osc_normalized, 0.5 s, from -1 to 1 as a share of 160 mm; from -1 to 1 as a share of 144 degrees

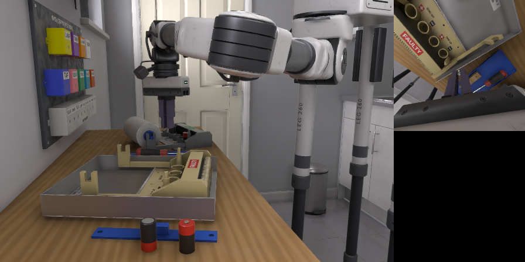R 548 -209 141, -1 0 -100, 62 -79 0, 7. Base. Camera 861 564 278, -45 -87 -19, -89 46 -1

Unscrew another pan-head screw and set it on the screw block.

[-0.390, -0.452, -0.133, -0.002, 0.001, -0.247, 1.00, 0.000, 0.000, 0.000]
